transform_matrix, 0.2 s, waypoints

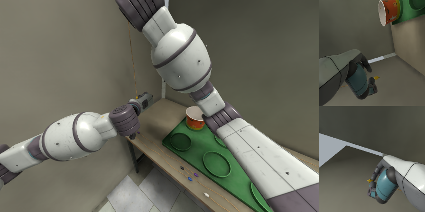R 773 129 1527, 62 74 26, 78 -61 -12, 0, tips 24 44 133, 28 69 135, 9 56 78. L 730 119 1106, 84 48 -26, -53 84 -12, 10, tips 24 -37 133, 26 -80 135, 9 -55 93. Base. Head 0 35. Camera 224 0 1410, 82 0 -57, 0 -100 0
right matrix: -0.071 0.780 0.622 0.773 -0.277 -0.614 0.739 0.129 0.958 -0.120 0.259 1.527; gripper: 0.000; thumb: 0.024 0.044 0.133; index: 0.028 0.069 0.135; middle: 0.009 0.056 0.078
left matrix: -0.157 -0.525 0.836 0.730 -0.235 0.842 0.485 0.119 -0.959 -0.120 -0.255 1.106; gripper: 0.010; thumb: 0.024 -0.037 0.133; index: 0.026 -0.080 0.135; middle: 0.009 -0.055 0.093
base: 0.000 0.000 0.000
head: 0.002 0.610

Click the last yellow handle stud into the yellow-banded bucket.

right matrix: -0.062 0.783 0.619 0.773 -0.271 -0.610 0.745 0.129 0.961 -0.122 0.250 1.527; thumb: 0.025 0.052 0.129; index: 0.029 0.061 0.131
left matrix: -0.157 -0.525 0.836 0.731 -0.235 0.842 0.485 0.119 -0.959 -0.120 -0.255 1.107
